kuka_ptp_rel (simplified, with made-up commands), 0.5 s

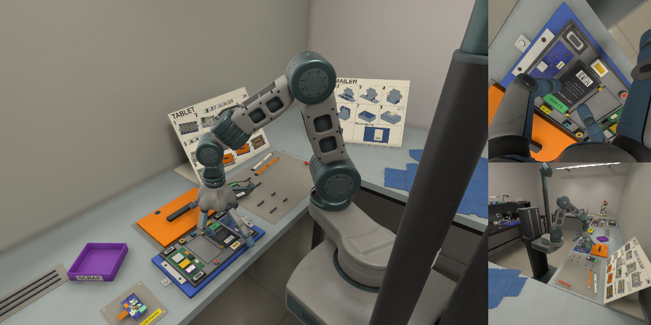R joints 18 -68 10 123 0 47 -48, 419 187 870, 0 0 -100, -15 99 0, 43, tips 0 -31 158, 123 0 138, 0 31 158, -124 0 138. Torso joints 537. Base. Camera -138 514 1473, 68 -52 -52, -63 -78 -4

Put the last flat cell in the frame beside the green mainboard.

PTP_REL {A1 2.20, A2 6.74, A3 -0.44, A4 -0.93, A5 0.04, A6 1.33, A7 19.07}
GRIP(80.0)
SET_thumb({thumb_x 0.0, thumb_y -19.1, thumb_z 0.0})
SET_middle({middle_x 0.0, middle_y 18.1, middle_z 0.0})
